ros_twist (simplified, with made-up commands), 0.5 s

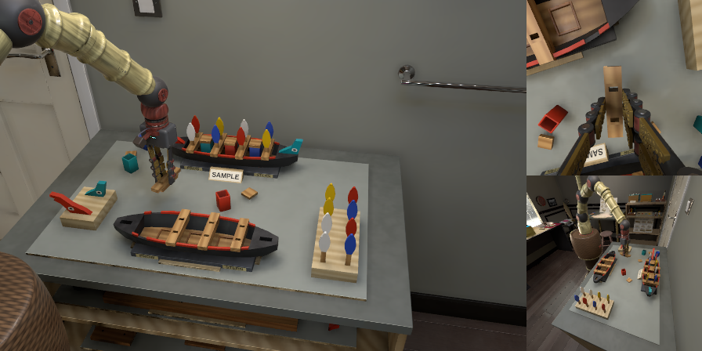R 610 -248 131, 0 1 -100, 27 96 1, 25. Base. Camera -464 -735 966, 79 14 -59, 17 -99 -1

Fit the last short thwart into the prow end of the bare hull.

twist: {linear: {x: -0.205, y: 0.000, z: 0.004}, angular: {x: 0.00, y: 0.00, z: 0.33}}
gripper: {position: 0.016}
cmd_vel: {linear: {x: 0.000, y: 0.000}, angular: {z: 0.000}}
